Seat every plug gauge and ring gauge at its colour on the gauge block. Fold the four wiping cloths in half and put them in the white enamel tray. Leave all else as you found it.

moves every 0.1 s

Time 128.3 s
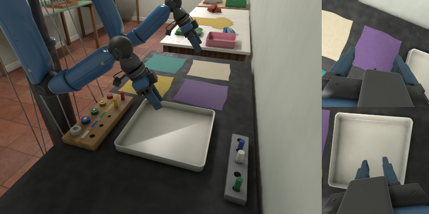C535 R503605402550587499497500400034e402591416 L550587499557582492486500401092e453587515

R530489464500505500500
R530489464499505500500
R530489465499506500500
R531489465500506499500
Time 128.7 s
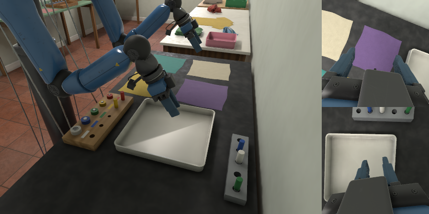C535 R517600387549587495489500401034e418587410 L550587499557582492486500401092e453587515

R531489464500505499500
R530489464499505500500
R530489465499505500500
R531489465500505500500
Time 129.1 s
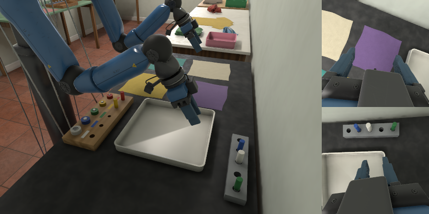C535 R531596370549587491481500402034e433580402 L550587499557582492486500401092e453587515

R530489465500505500500
R530489465500505499500
R530489465499506499500
R528490468499505499500
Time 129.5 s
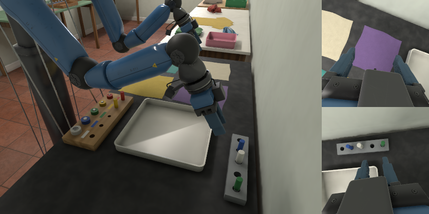C535 R545591355548587487474500404034e446570394 L550587499557582492486500401092e453587515

R524491472500504500500
R519493478500503500500
R513495485499503499500
R506497493
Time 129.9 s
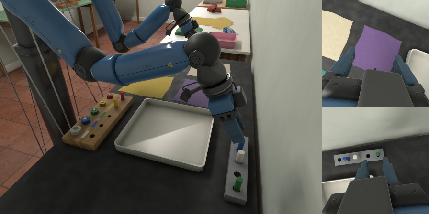C535 R552589346548587484469500405034e454560388 L550587499557582492486500401092e453587515

R502498498500500500500
hold
hold
hold
R500503501e499505501 L500503500e500504500
